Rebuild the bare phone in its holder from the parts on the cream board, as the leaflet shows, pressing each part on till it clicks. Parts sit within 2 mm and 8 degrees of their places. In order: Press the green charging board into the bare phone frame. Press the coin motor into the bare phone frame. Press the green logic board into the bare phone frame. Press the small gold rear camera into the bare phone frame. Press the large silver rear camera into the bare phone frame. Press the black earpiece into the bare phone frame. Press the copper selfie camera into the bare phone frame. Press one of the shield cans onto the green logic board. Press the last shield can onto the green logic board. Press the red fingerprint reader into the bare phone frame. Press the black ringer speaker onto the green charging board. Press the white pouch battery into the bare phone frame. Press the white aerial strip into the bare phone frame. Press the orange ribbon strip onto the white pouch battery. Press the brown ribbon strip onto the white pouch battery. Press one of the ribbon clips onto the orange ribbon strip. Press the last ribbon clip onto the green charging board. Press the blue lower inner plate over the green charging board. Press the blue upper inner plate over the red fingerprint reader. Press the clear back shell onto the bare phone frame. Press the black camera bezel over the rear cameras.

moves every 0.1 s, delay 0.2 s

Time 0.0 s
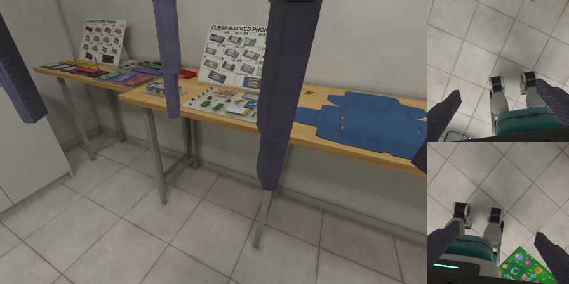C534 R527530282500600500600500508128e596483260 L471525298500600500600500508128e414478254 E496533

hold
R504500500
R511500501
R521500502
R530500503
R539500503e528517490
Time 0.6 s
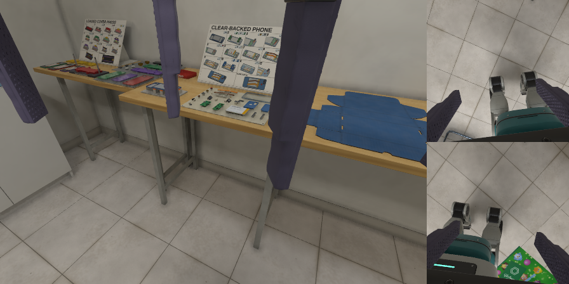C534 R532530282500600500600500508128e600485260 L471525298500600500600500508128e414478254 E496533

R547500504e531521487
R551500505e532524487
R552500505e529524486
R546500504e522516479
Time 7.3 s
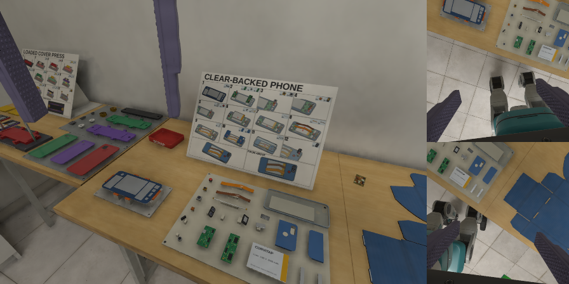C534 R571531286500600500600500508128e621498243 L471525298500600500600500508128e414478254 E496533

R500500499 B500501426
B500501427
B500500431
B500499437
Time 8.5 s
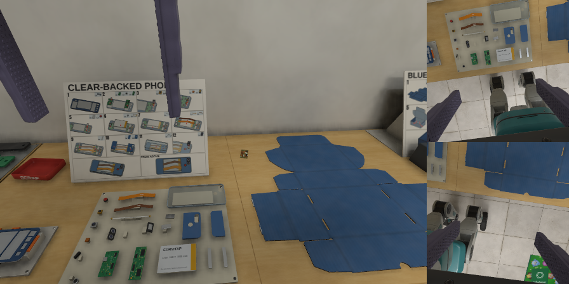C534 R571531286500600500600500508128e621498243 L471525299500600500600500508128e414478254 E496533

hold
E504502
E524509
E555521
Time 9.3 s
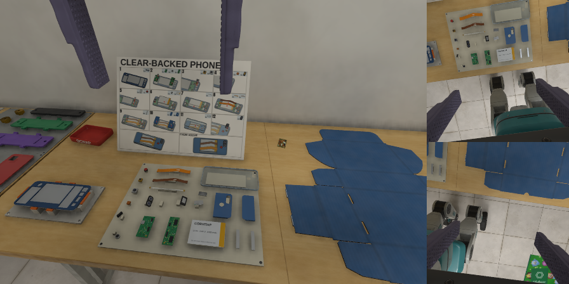C541 R585528262500600500597500478128e620496206 L493523304500600500598500478128e426476279 E513540

hold
hold
hold
hold
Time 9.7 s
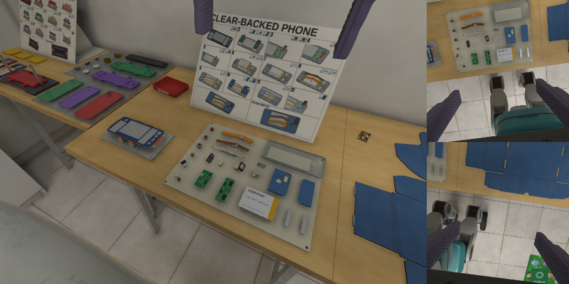C546 R591526240500600500589500454128e611494177 L513520304500600500589500454128e441474297 E528546

hold
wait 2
L497506503
L493512507
L489520511
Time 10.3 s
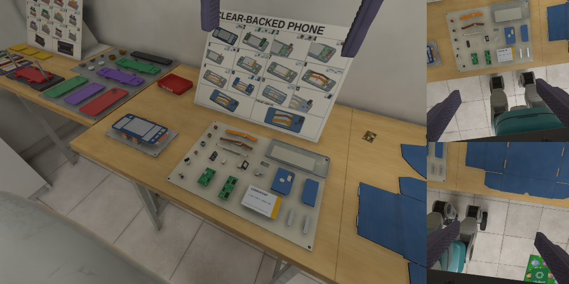C546 R591526240500600500588500453128e611494177 L513521305500600500588500453128e441474298 E528546

L485526515
L482534519e478513512
L479539522e476515513
L477542523e475518514
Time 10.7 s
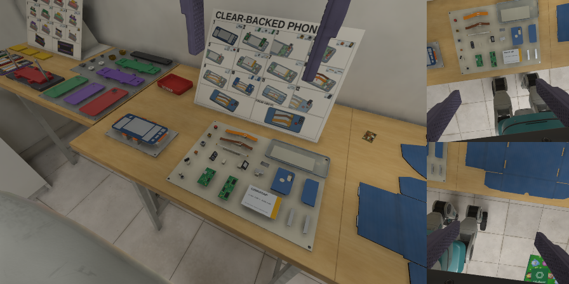C546 R591526240500600500588500453128e611494177 L507533311500600500588500453128e433478302 E528546

L477543523e476520514
L480543520e480520512
L484541516e484518511
L490535510e490514509
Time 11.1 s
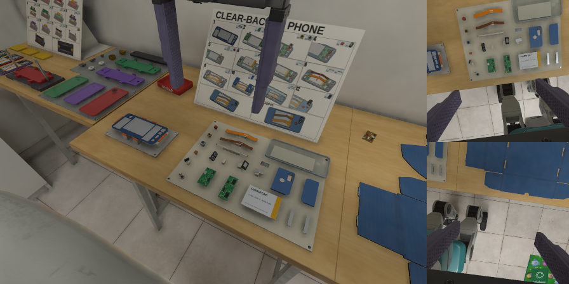C546 R591526240500600500588500453128e611494177 L497552321500600500588500453128e423487308 E528546

L495528505e495510506
L498520502e498506504
L499512501
hold
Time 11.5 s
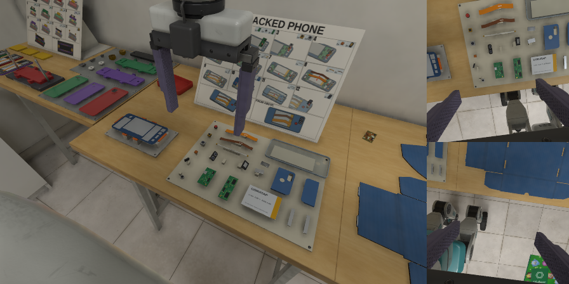C546 R591526240500600500588500453128e611494177 L494565324500600500588500453128e420492311 E528546

L500501500
hold
hold
L500507500500500500460
L500515500500500500460
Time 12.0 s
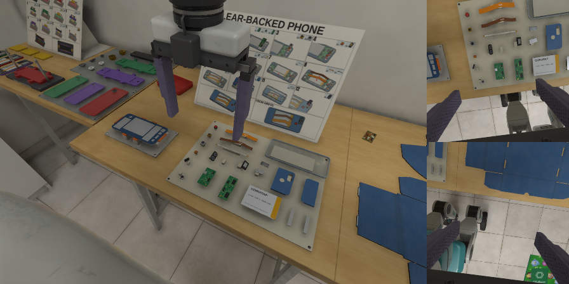C546 R591526240500600500588500453128e611494177 L494566324500600500588500453128e420492312 E528546

L501524499500500500460
L501531499
L501540499500500500460
L501546499500500500460e504522515
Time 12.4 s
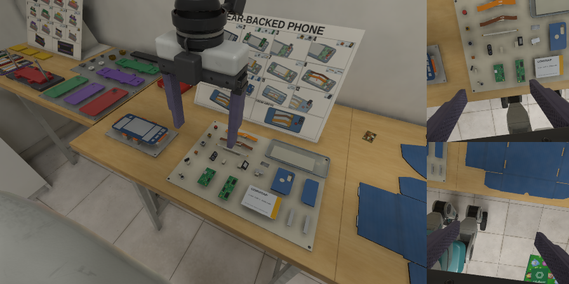C546 R591526240500600500588500453128e611494177 L494576323500600500588500453088e421496314 E528546

L501546498500500500472e505522514
L501540498e504520512
L501531499e502520511
L501523499e501516508
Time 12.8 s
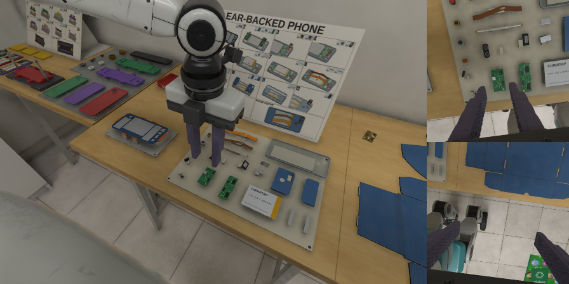C546 R591526240500600500588500453128e611494177 L495595323499600500588500453039e424504320 E528546

L500514500
L500507500
hold
L500501500
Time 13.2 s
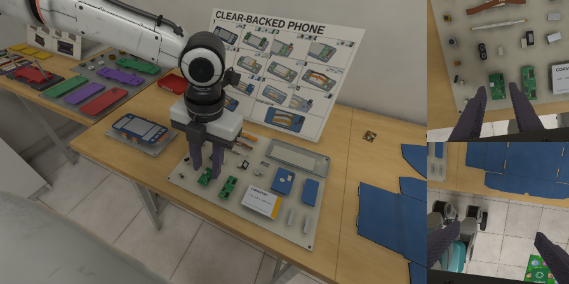C546 R591526240500600500588500453128e611494177 L495602323500600500588500453039e425509323 E528546

hold
hold
L499504500
L499508500
L500510500
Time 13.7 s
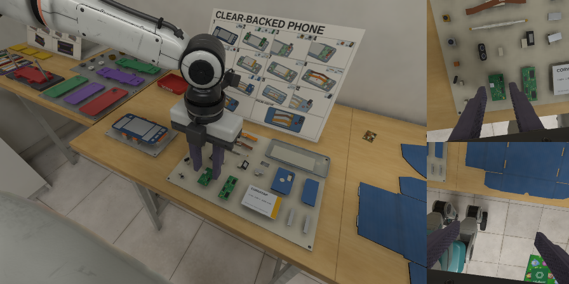C546 R591526240500600500588500453128e611494177 L495603323500600500588500453039e425509323 E528546

L500509500
L500507500
L500504500
L500502500
